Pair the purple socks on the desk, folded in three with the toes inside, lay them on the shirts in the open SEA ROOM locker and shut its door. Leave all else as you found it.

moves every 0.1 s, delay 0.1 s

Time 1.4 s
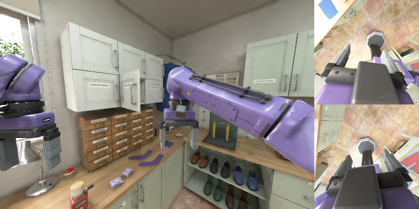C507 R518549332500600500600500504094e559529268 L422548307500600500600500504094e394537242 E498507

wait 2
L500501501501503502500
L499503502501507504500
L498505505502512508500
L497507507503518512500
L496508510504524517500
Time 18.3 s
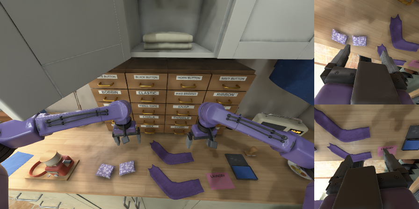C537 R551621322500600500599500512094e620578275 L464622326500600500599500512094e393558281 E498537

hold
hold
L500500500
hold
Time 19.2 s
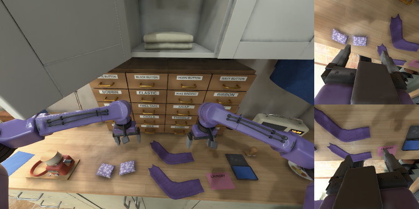C537 R551622322500600500599500512090e620578275 L464622327500600500599500513083e394558281 E498537

R506560514500500503484 L543548530500479500488e546518533
R506561514500500503500 L545549530500478500500e548522531
R505561513500500503484 L544550530501477500489e551524528
R505561513500500503500 L543549529501477500500e553527525
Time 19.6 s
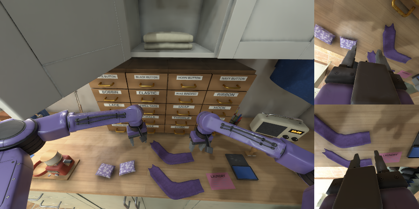C537 R553639326497600499599503512045e620584274 L476635335500600499594501533060e407562291 E498537

R505558512500500503500 L544550530501477500489
R504543509e497519499 L544550530501478499500
R502525505 L542548529501479499500
R500509502501500501500 L531535521501484499500
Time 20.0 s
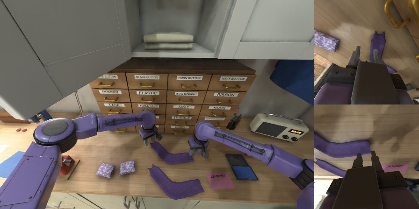C537 R554657330494600498599506512029e619591274 L489651344499600499584501555038e424571298 E498537

hold
R500500500 L507507504
L502502501
R500500500
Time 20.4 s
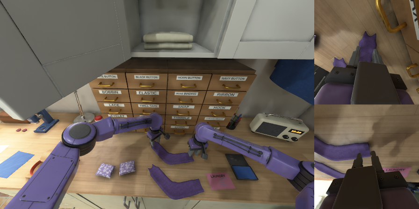C537 R554659330493600499599507512029e619593274 L497659349500600499575501566038e435577300 E498537

hold
R500502500 L500503500
R499515500 L500516500
R499529500 L499529500
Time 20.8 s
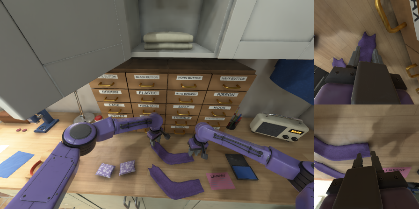C537 R555660330493600499599507512029e619593274 L497660349500600500575500566038e435577300 E498537

R499534500 L499534500e506522500
R500529501500500500493 L500528500500500500490
R498517500 L500517500
R497508499500500500493 L500508500501500500490
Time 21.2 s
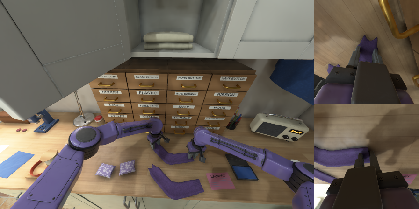C537 R554669330493600499599507512022e618596274 L497669349500600499575500566038e437582300 E498537

R496503499
R495503499500500500494
R495503500
R495504500500500500495 L500505500499500500490
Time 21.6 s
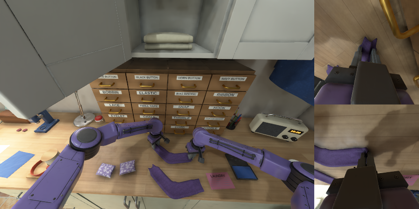C537 R553669331493600499599507512007e617596276 L497669350500600501575499566029e437583301 E498537

R495504500 L500505500499500500490
R495504500 L500505500499500500491
L500505500500500500491
R497501500 L499502500500500500495
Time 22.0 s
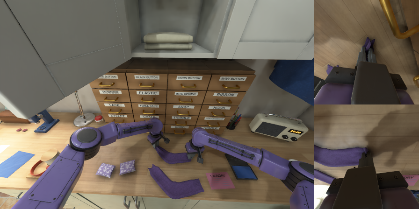C537 R552669331493600500599507512003e617596277 L497669350500600500575500566010e437583301 E498537

R498488500e501497500 L499489500500500500495
R498473500e503492499 L499473500
R499457500e505488498 L500458501
R499449499 L500449500
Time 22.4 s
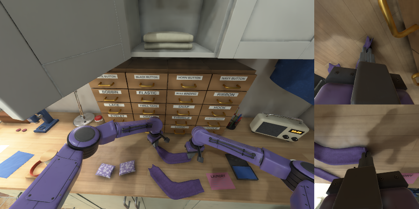C537 R551665330493600499599507512003e617596275 L497665349500600500575500566004e436581300 E498537

R500446499 L500447499
R500450499 L500449499e493474498
R500463500 L500463500
hold
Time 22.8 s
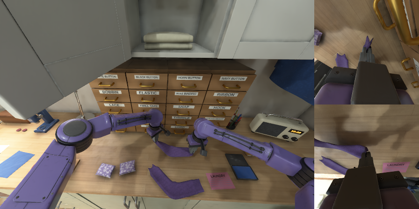C537 R551649330493600500599507512003e619590276 L497649350500600501575499566004e433572300 E498537

hold
hold
hold
L500500500
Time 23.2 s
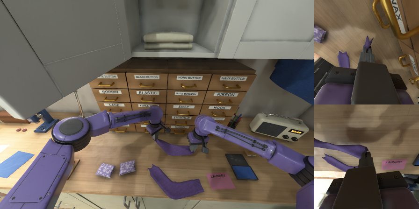C537 R551646330493600499599507512003e619588276 L497646350500600500575500566004e433570300 E498537

R500500500
hold
L500500499
R500501487498500500500 L499500486498500501500
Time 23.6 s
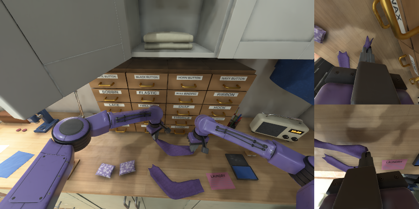C537 R551646330493600499599507512003e619588276 L497646350500600500575500566004e433570300 E498537

R499501469496499500500 L498501466496499502500
R499502451494498500500 L497502447494498502500e482486496
R498501441494498500500 L497502436493497502500e479486495
R499502437493497500500 L496501432493497502500e481486495
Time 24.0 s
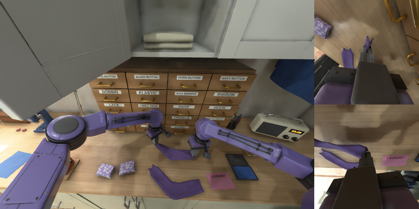C537 R551646321493600496599507513003e621587273 L497646340499600497574503567004e430567299 E498537

R498502437492497500500 L496502432492497503500e484487495
R498503437492497500500 L496502432492498503500e487487495
R498503437492497500500 L497502432492498503500e491490496
R499502437492498500500 L497502432492498503500e492490496
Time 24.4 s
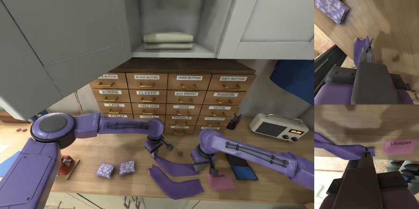C537 R551647302493599489598508515003e626586266 L496647319496599489572510568004e425563297 E498537

R499502438492497500500 L497502432492497503500e496492497
R500509452495498499500 L498510447
R500521472499498499500 L499521469498499500500
R503530497505500498500 L502530496504499498500
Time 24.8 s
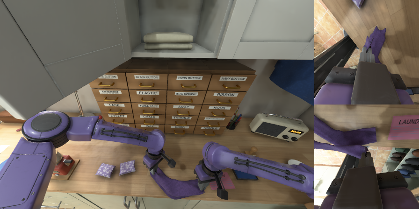C537 R551649285494598482598509517003e629585259 L495648300494598482570517569004e423560297 E498537

R506534516510500497500 L506534516509500497500e505517505
R508534525513500496500 L507534525512500496500
R508532525513500496500e497513502 L508532525513500496500
R506528520511500497500 L506528519511500496500
